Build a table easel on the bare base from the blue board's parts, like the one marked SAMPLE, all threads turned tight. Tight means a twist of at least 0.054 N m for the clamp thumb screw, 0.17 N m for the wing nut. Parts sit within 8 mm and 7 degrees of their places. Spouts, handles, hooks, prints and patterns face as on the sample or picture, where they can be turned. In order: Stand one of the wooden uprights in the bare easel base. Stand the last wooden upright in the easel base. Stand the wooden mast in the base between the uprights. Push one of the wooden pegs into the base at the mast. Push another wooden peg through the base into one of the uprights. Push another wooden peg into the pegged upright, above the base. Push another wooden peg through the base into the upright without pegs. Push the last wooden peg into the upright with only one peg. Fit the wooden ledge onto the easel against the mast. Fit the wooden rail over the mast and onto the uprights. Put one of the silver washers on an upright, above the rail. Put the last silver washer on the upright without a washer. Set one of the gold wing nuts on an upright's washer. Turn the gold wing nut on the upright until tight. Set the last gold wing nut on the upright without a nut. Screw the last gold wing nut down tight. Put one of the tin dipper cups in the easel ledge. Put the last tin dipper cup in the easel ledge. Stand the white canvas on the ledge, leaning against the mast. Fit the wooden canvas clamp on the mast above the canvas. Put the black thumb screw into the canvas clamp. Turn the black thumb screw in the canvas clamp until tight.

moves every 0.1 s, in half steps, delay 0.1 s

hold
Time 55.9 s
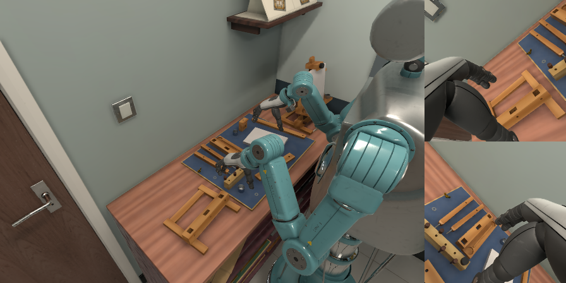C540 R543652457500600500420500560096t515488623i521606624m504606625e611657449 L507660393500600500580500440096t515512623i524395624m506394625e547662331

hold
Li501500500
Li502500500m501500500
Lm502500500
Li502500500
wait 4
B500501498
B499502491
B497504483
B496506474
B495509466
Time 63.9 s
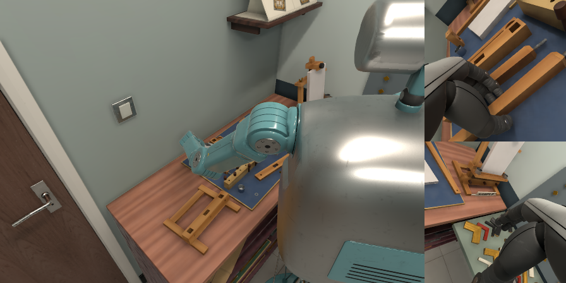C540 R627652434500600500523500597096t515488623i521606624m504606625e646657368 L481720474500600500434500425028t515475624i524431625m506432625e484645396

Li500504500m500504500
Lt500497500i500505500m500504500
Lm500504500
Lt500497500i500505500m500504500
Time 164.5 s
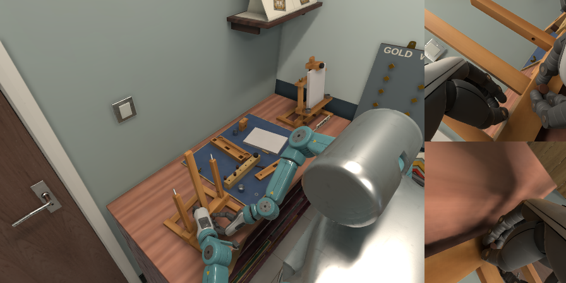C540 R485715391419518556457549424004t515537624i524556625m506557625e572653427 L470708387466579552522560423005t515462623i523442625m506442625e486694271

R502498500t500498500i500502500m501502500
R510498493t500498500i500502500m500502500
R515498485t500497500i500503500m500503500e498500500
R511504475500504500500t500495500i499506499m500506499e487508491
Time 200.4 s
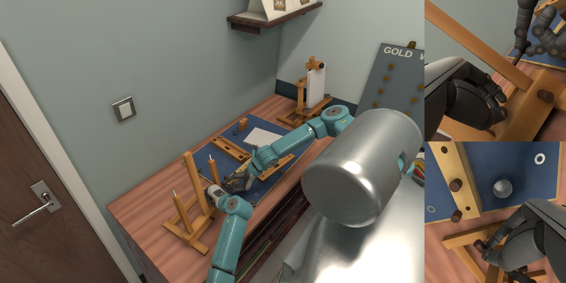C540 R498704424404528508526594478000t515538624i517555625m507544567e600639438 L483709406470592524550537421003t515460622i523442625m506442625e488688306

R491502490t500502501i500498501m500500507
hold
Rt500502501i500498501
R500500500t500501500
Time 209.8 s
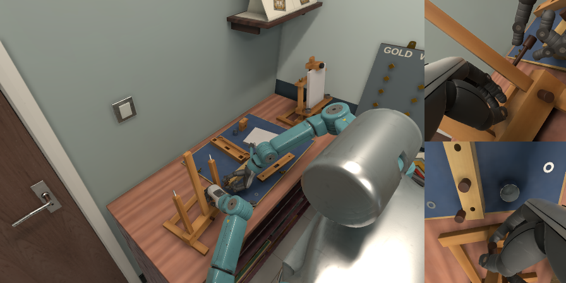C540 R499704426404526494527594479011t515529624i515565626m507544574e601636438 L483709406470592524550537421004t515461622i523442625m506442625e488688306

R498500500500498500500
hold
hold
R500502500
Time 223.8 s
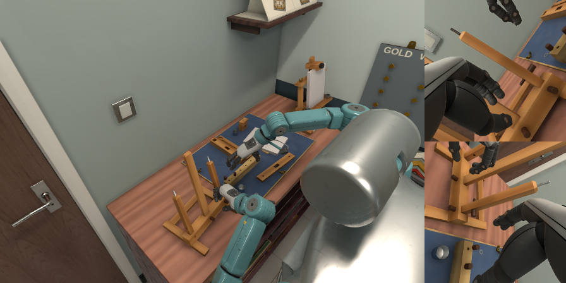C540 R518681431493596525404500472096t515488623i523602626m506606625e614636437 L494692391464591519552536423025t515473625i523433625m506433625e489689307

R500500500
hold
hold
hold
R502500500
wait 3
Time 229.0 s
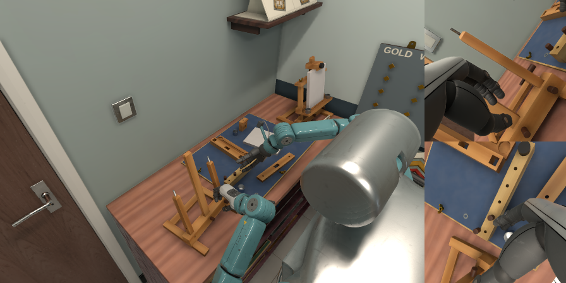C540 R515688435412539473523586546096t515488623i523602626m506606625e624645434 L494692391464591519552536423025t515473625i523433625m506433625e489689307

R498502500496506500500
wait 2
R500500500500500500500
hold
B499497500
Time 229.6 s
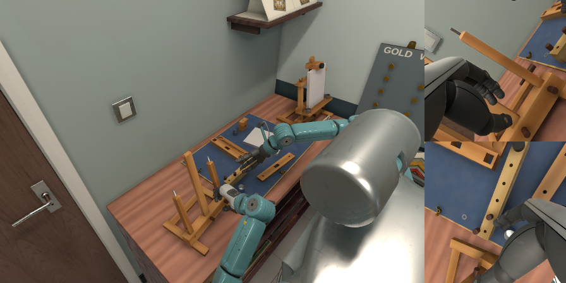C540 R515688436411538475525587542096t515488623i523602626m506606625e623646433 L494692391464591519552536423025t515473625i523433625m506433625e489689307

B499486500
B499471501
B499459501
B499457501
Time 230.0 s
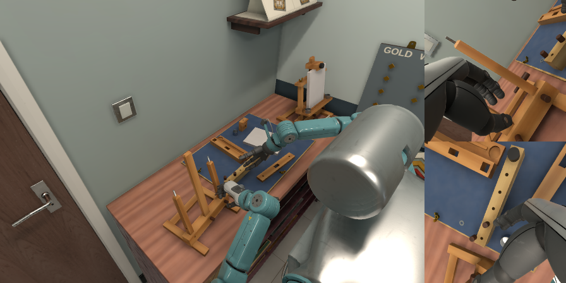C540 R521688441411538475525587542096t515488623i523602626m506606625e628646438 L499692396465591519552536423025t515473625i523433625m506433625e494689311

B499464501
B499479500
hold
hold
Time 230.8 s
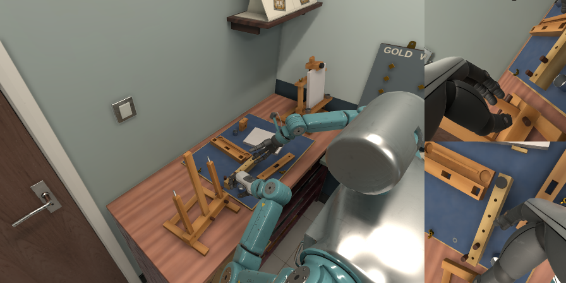C540 R530688450411538475525587542096t515488623i523602626m506606625e638646448 L509692406464591519552536423025t515473625i523433625m506433625e504689321

hold
L500504508498504496500
R500498500 L499508520496508492500
L498514538491514488500
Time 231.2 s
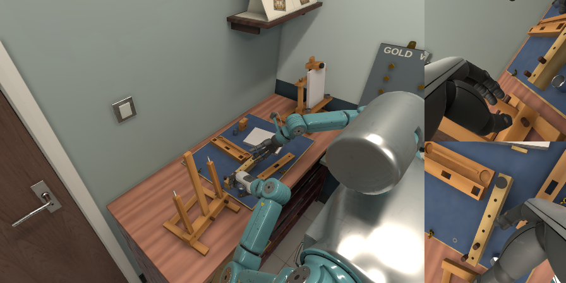C540 R530688450411538475525587542096t515488623i523602626m506606625e638646448 L509693407466592519551535421025t515473625i523433625m506433625e504689321

L499518554487520483500
L498522562485522479500
L496524566485524477500
L490522569485522477500e477456543
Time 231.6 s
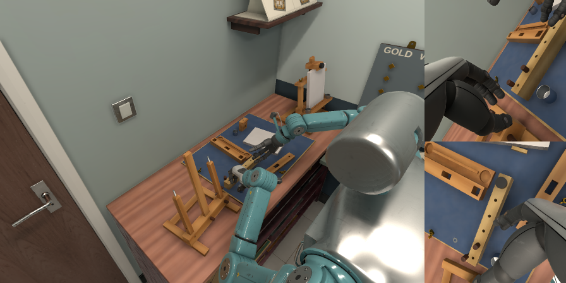C540 R530688450411538475525587542096t515488623i523602626m506606625e638646448 L509697418481597513543520412025t515473625i523433625m506433625e504686327

L482518571485520479500e461436550
R500500500 L464512574487514483500e455420553
L450506573489508485500e463412554
L451498557493502490500e475424544
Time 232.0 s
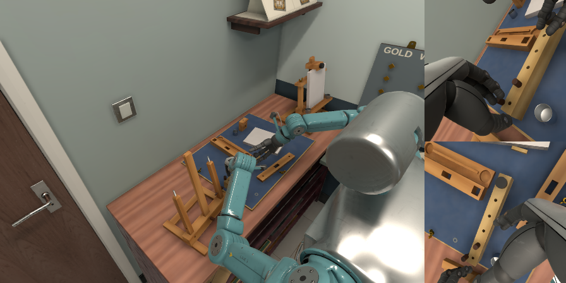C540 R530688450411538475525587542096t515488623i523602626m506606625e638646448 L504701433496600503534504406025t515473625i523433625m506433625e498673338

L464496536496500494500e486446529
L481498517e493472514
hold
hold
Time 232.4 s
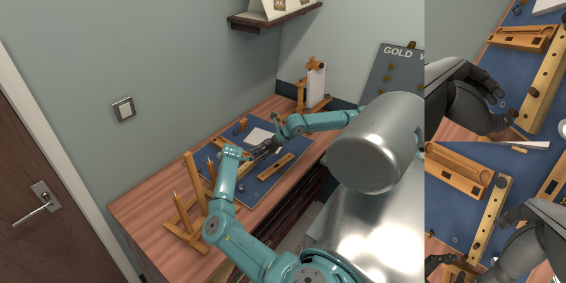C540 R530688450411538475525587542096t515488623i523602626m506606625e638646448 L498701439500600500533500406025t515473625i523433625m506433625e494661345

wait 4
R498500500
hold
hold
hold
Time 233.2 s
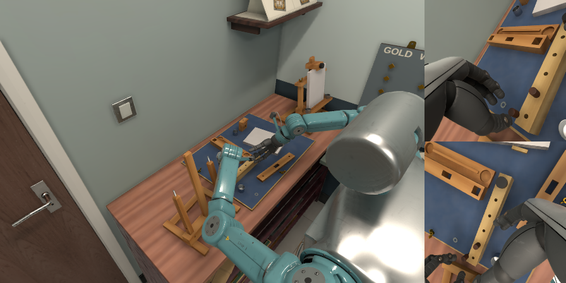C540 R530688450411538475525587542096t515488623i523602626m506606625e638646448 L498701439500600500533500406025t515473625i523433625m506433625e494661345

hold
L500512502
L500524502500500498500e500500500
L500532500e494496498
L500534500e494494498
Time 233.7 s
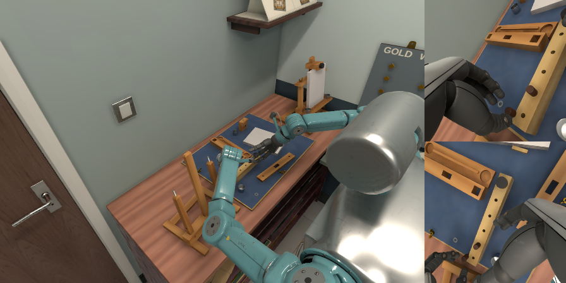C540 R530688450411538475525587542096t515488623i523602626m506606625e638646448 L498704440500600500533500406025t515473625i523433625m506433625e495662345

L500530500e496496500
L500524500e498498500
L500518500e498498500
L500510500e496496502
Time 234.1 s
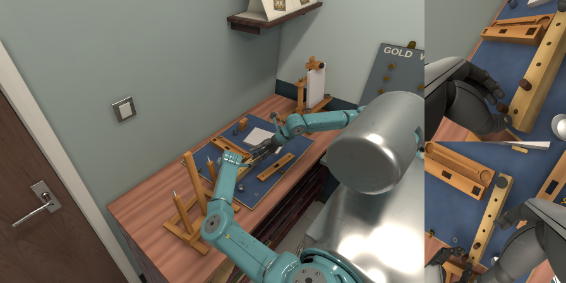C540 R530688450411538475525587542096t515488623i523602626m506606625e638646448 L498710440500600500533500406025t515473625i523433625m506433625e494661344

L500504500e496496502
hold
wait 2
Lt500493500i500504500m500504500
hold
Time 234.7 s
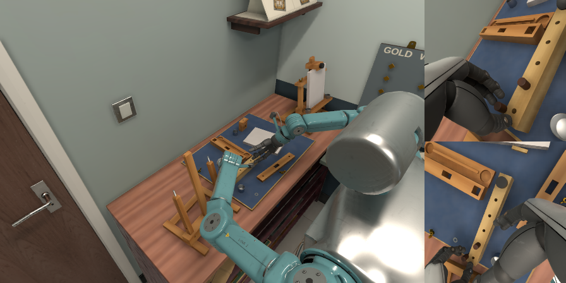C540 R530688450411538475525587542096t515488623i523602626m506606625e638646448 L498710440501600500533500406025t515473625i523433625m506433625e493660345

Li500505500m500504500
Lt500493499i500505500m500504500
Lt500493499i500505500m500504500
Li500505500m500504500
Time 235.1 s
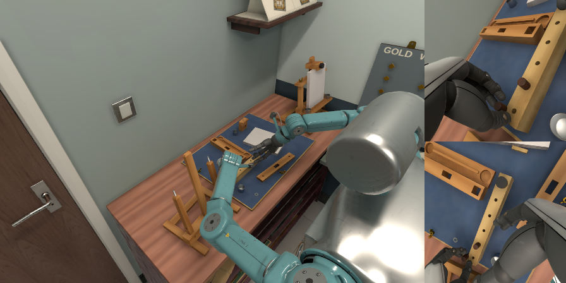C540 R530688450411538475525587542096t515488623i523602626m506606625e638646448 L498710440501600500533500406015t515468625i523438625m506437625e493660345

Lt500495500i500505500m500504500
Lt500497500i500505500m500505500
Li500501500m500501500
L500504500t501491497i499503498m500503498
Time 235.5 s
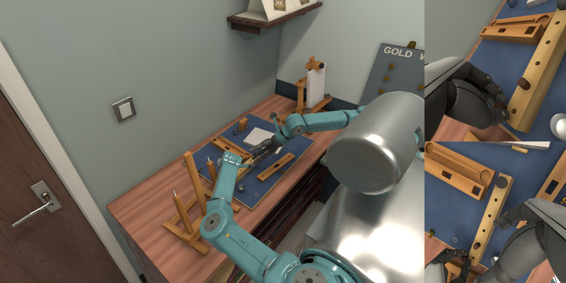C540 R530688450411538475525587542096t515488623i523602626m506606625e638646448 L498710440501600500533500406007t515464625i524443626m506441626e493660345

Lt502485494i499505497m499505497
Lt502482493i499507497m499507496
Lt502484494
Li498508497m500509496
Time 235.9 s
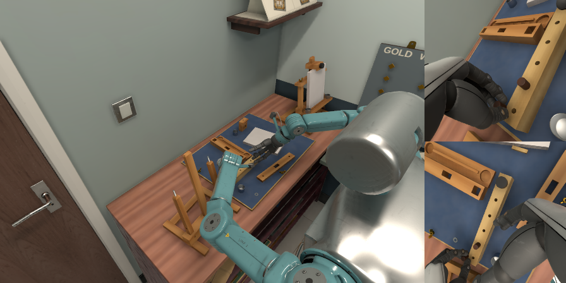C540 R530688450411538475525587542096t515488623i523602626m506606625e638646448 L498710440501600500533500406004t515461624i524443625m506441625e493660345

Li498507498
hold
hold
hold
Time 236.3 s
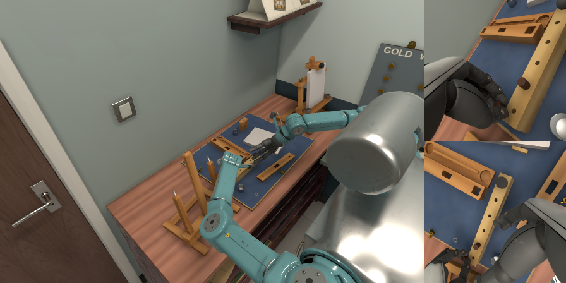C540 R530688450411538475525587542096t515488623i523602626m506606625e638646448 L498710440501600500533500406003t515461624i524444625m506441625e493660345

hold
R504494500504496500500t500508502i501500500m500497500 L500492500
R506484500508492498500t500514502i501494500m500492500 L500480500e490484503
R512470497512484495500t500516501i501491500m500488500 L500460500e482468503
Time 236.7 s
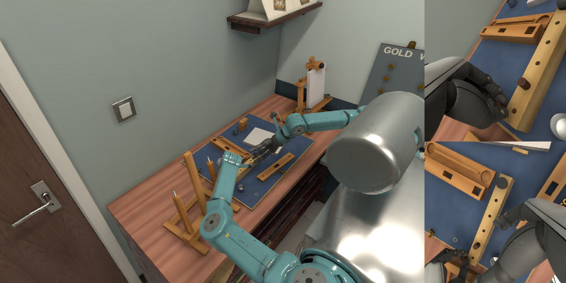C540 R530687450411538474524586544096t515491624i523600626m506605625e638646448 L498709440501600500533500406003t515461624i524444625m506441625e493660345

R516462495518476493500t500512500m500488500 L500446498e482466503
R520454495522472493500t500510500i500492499m500488500 L508440494500502502500e482472499
R520452495522470493500t500512500i500491499m500488500 L517440485500508502500
R520452495522470493500t500514500i500490500m500488500 L540446460502518506500
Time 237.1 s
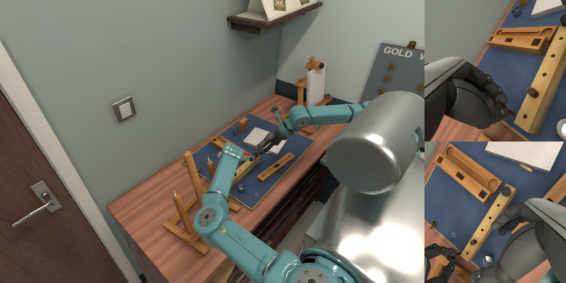C540 R534679449419546465519578559068t515507625i524590626m506590625e640641449 L499698439500600500532500405003t515461624i524444625m506441625e489654345

R520452493522470493500t500512500i500488500m500488500 L562454434505528510500
R520450493522470493500t500510500i500488500m500488500 L573462421505534512500
R520450493522470493500t500509500i500488500m500488500 L571464422503536514500e466494466
R518454493521470491500t500509500i500488500m500488500 L560472426501532516500
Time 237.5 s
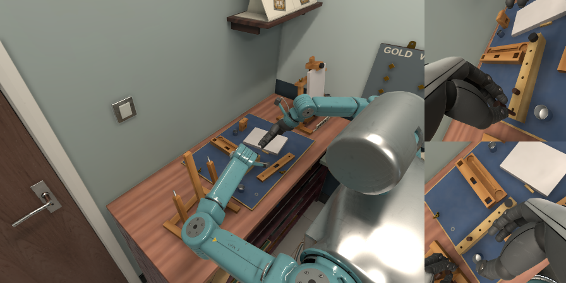C540 R539669447430557456508567574040t515521625i524576625m506575625e642637449 L512688425493600505512506401003t515461624i524444625m506441625e482653338

R513456489521470491500t500510500i500488500m500488500 L544482433501530520500
R503462482524470493500t500510500i500488500m500488500 L526492440503526524500e484504475
R492472474524472495500t501509497i499495498m500495498 L509504447504524526500
R480484465524472495500t500500499i500498500m500498500 L491516452502520530500
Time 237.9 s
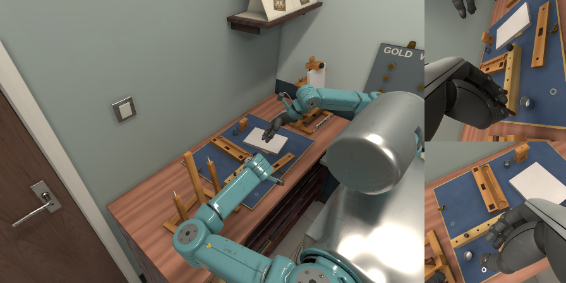C540 R541660444444569453495553585014t515532625i524561626m506561626e641633450 L519685412478597510490508401003t515461624i524444625m506441625e477652332

R467496456524472495500t500501500i500499500m500499500 L479522457502518534500
R457504448524472497500t501512497i499492499m500493498 L476524459504516536500
R449510443526472496500t500498501i500499500m500499500 L476526459504516536500
R446512441526472498500t499500500i500499500m500499500e418502507 L475526457504516536500
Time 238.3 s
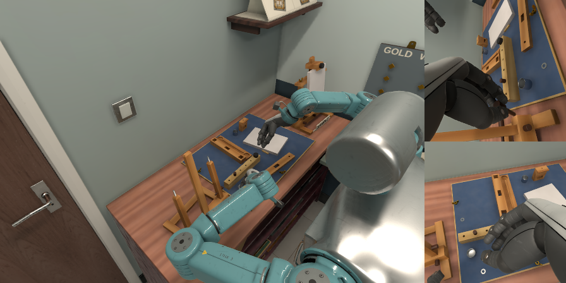C540 R534660434456579456478538590003t516539623i523557625m506557624e630634452 L514689403457588517475507403003t515461624i524444625m506441625e473653326

R446514439526472498500t501509496i499495498m500495498e418500503 L473526458504516536500t500486495
R446514441526474496500t500499501i500500501m500500501e416502499 L474526460504516534500
R446514441526474496500t501505499i500498499m500498499e411502493 L474526460504516534500
R446514439524472497500t499493503i501504501m500504502e415500489 L473528458504516536500
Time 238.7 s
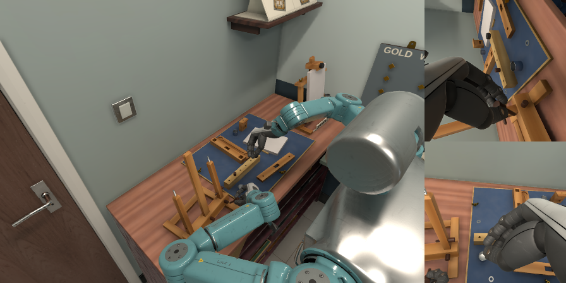C540 R523663422467587465461521589000t516541622i523556625m506555624e613634453 L508694394438574527463502407003t515461624i524445625m506441625e469653318

R446516439524472497500e415498483 L473528458502516536500
R448514439526472498500 L471526458502516536500
R448514439526472498500 L471528458502516534500
R446514439526472496500 L469528458502516534500e489498455
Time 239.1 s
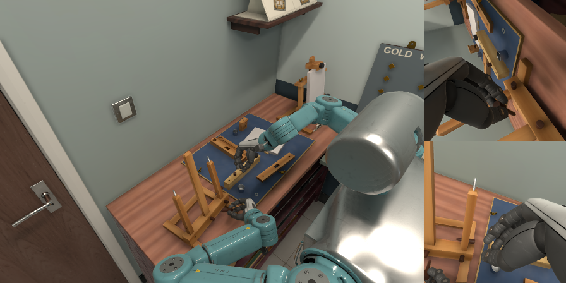C540 R512667409475594476443506582008t515536624i524558625m506558625e594634450 L501699386425555537452493412003t515461624i524445625m506441625e467654310

R446514439526474496500 L465530456498516534500e487492455
R448514439524474499500 L461530454494518532500e487488451
R448516439524472499500 L457532454492518533500
R448514439526472496500 L455530455490518531500e494492432
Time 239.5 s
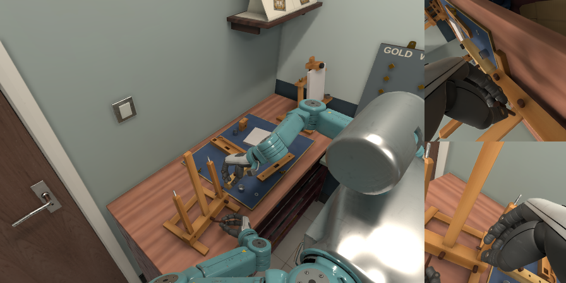C540 R501670397481598489428494569008t515536624i524558625m506558625e577633442 L494705377419536546445479419003t515461624i524445625m506441625e464653300

R448514439526472496500 L455530453486518531500e499498422
R448516439524472499500 L455530451486518531500e501496424
R451522443524474499500 L457530456488516529500e506498430
R451534457522476501500 L466522468489512521500e509500445
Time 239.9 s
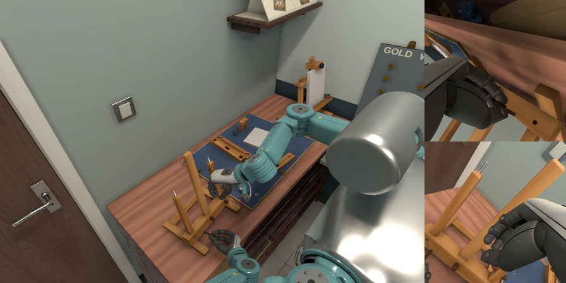C540 R490674385484599504415484550008t515536624i524558625m506558625e564630431 L484711367419522554442459430003t515461624i524445625m506441625e463652284

R454550473520478505500 L479514479493508512500e506500464
R460574494517482509500 L491508490496504506500
R461588510515484511500e497542488
R463594518513486513500e506560494 L500500500
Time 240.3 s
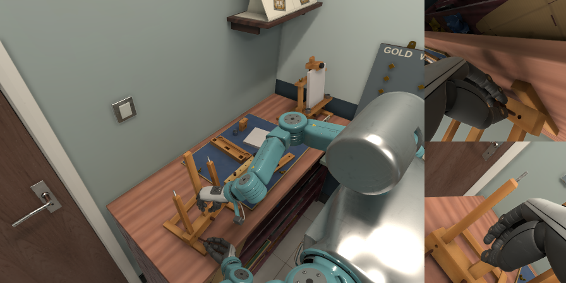C540 R480686381480597516409475534008t515536624i524558625m506558625e557634423 L480713363420517558442451435003t515461624i524445625m506441625e465652276

R467590518511486513500e512572493
R477572515509490510500e512560495
R485544513504494508500e512542495
R494522504502498504500e508526498
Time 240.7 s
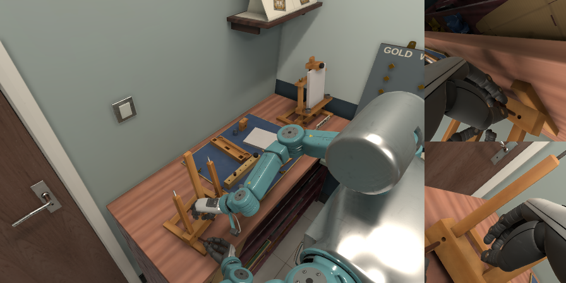C540 R473702385471593522409466524008t515535624i524558625m506558625e558646421 L480713363420518557442451435003t515461624i524445625m506441625e465652276

hold
L500500500
hold
R500500502
hold
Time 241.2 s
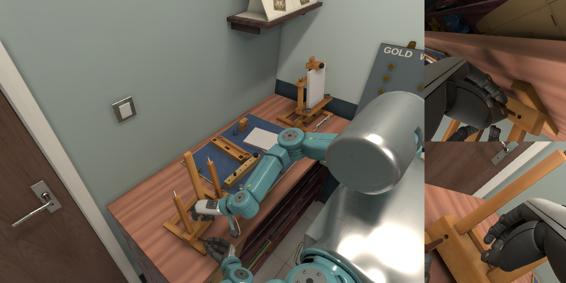C540 R473704385470593522409465523008t515535624i524558625m506558625e559649421 L480713363420518557442451435003t515461624i524445625m506441625e465652276

R498504502
R494512504
R492520506
R490526507e508530494
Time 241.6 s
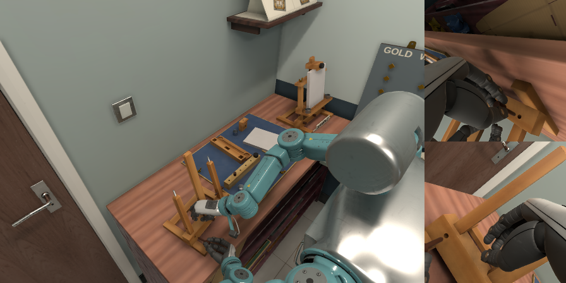C540 R472705386470593522409465523008t515535624i524558625m506558625e559650420 L480713363420518557442451435003t515461624i524445625m506441625e465652276

R492528504e512540491
R494526504e512536491
R498528504e510530493
R500526504t501493502e510526493
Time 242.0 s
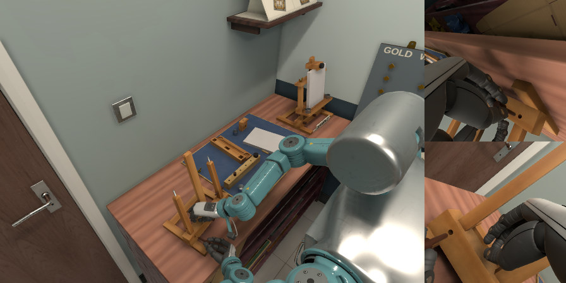C540 R471709386469593522409464523002t514542622i524558625m506558625e560656419 L480713363420518557442451435003t515461624i524445625m506441625e465652276

R500524504t502490503e508520494
Rt502486504
Rt503483505
Rt503480506
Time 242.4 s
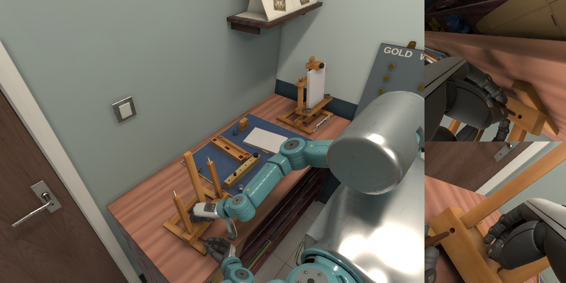C540 R470710387469592522410464523000t514546621i524558625m506558625e562659418 L480713363420518557442451435003t515461624i524445625m506441625e465652276

Rt503478506
Rt504476506 L496500500500502500500
Rt504475506 L492500500500504500500
Rt504473506 L486502503500506498500
Rt504471506 L482504505500508496500
Rt504470506 L482502505500506498500t502486495i498507497m500510495
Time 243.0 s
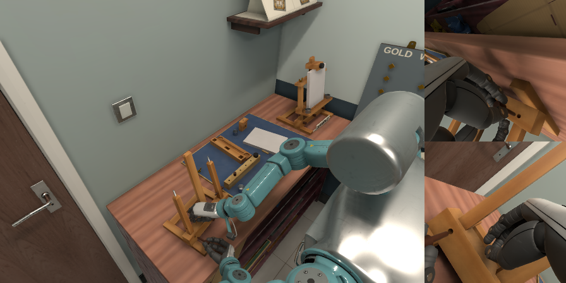C540 R470710387468592522410464523000t515544622i524558625m506558625e562659418 L479713364422518560440451436003t515461624i524445625m506441625e464650275

Rt504469505 L486502505
Rt504468505 L488502507500502500500
Rt504467505 L487502509
Rt504466505 L485504511
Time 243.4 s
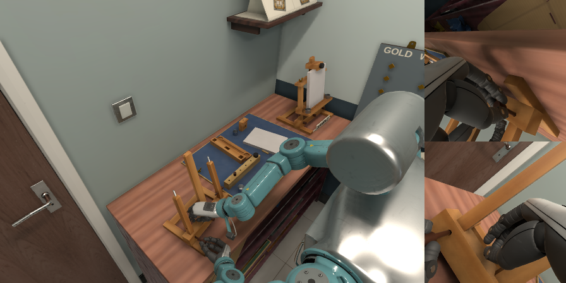C540 R470709387468592522410463523002t515542622i524558625m506558625e562658418 L476714365424519562438452438003t515462624i524445625m507441625e464649274

Rt504464504 L481504513
Rt504463504 L479504515
Rt504463503 L477504515
Rt504462503 L479504515
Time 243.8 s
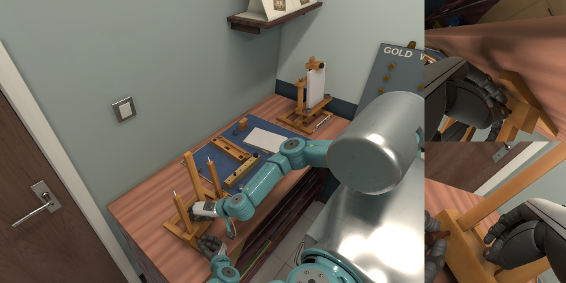C540 R470709387468592522410463523003t515541623i524558625m506558625e561658418 L473714367424519562438452439003t515462624i524445625m507441625e464649275

Rt504461503 L479504513
Rt504460503 L483504511
R510526495 L487504509
L488502507
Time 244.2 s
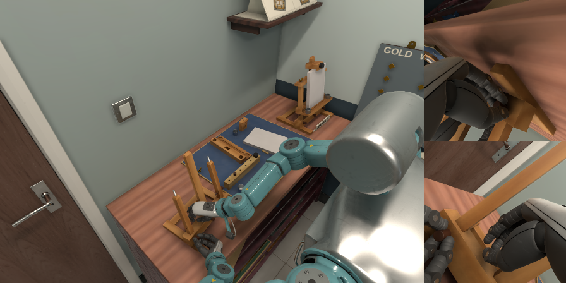C540 R469709387468592522410463523005t516539622i524558625m506558625e561658418 L470715369424519562438452439003t515462624i524445625m507441625e464649276

hold
Rt504464503
hold
Rt505466503
L490502507t501493498i499503499m499505498
Rt505467503 L494502504t501500500i500501500m500501500
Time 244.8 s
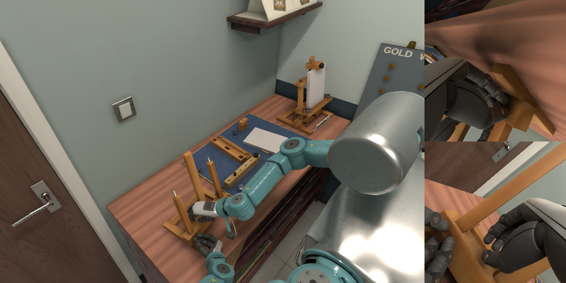C540 R470708387468592522410463523007t515536623i524558625m506558625e561658418 L470715369424519562438452439003t515462624i524445625m507441625e464649276

Rt505468504 L498502502t500501500i500499500m500499500
L500502502t500502500i500498500m501498500
Rt505469504 L506500498t500502500i500498500m500498500
L513496491t500503500i500497500m500498500
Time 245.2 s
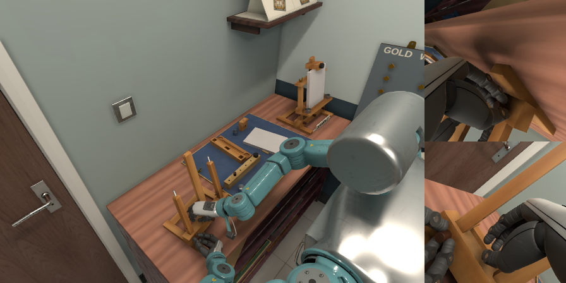C540 R470708387468592522410463523007t515537623i524558625m506558625e561658418 L470715369424519562438451438007t515463624i524443625m507439625e464649276

Rt506470503 L524500493500498500500t500506500i500494500m500495500
L526508504500492502500i500493500m500497500e500518528
L519512517500492502500i500495500m500499500e498520540
L503510520500494502500i500498500
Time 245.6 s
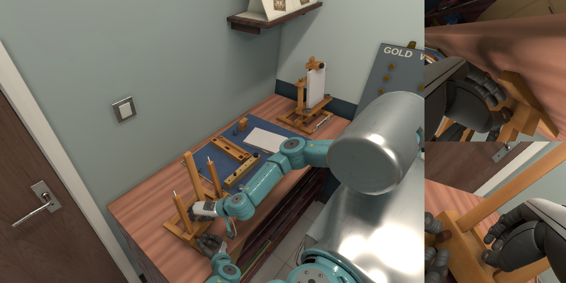C540 R470708387468592522410463523007t515537623i524558625m506558625e561658418 L475715368422518560440451437017t515469624i524438625m507435625e464651278

L491508515
L485506513t501499500
Rt506470504 L481504515
L479504515
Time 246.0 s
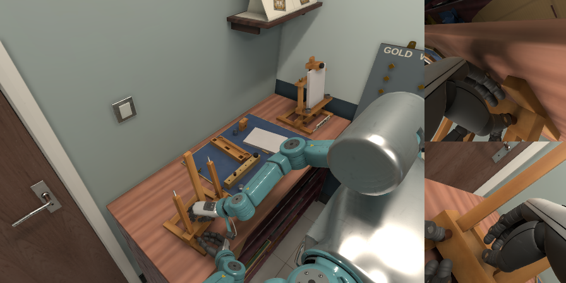C540 R470709387468592523410463523006t515538623i524558625m506558625e561658418 L476716371420517558442451435021t514472624i524435625m507436625e464653282

L479504515t502497500
Lt503496500
hold
Lt504495500
hold
Rt505468503 L488502507t504497500i500498500m500497500
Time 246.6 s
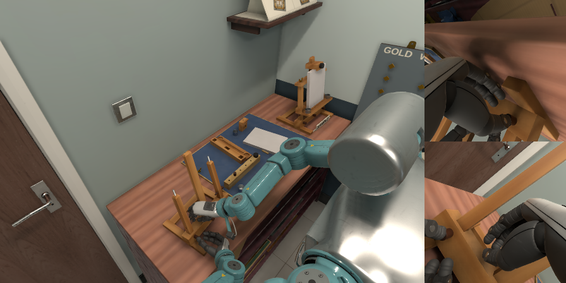C540 R470709387468592523410463523005t515539623i524558625m506558625e561658418 L475717371420517557443451435022t513473624i524435625m507436625e464653282

R502524498 L504500496t505497500
R500518500 L517496487500500494500t504498500
R496510500t504469504 L529494478499498488500
R494502502t504472504e504510494 L527490476499492480500t499502500
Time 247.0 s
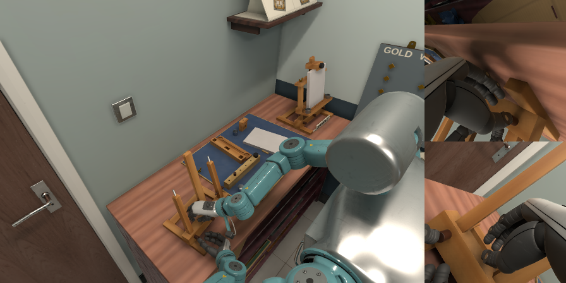C540 R469708388469592522410464523008t516535623i524558625m506558625e561658419 L477716370420518557442451435022t517471624i524434625m507434625e464654281

R492496502t503475503e504512494 L519492481498488472500t498502500
R496488500t503481502e502504498 L511492487498486466500
R504478496t501487501 L507494490500486464500t498501500
R519466483t500495500 L507492490500486464500
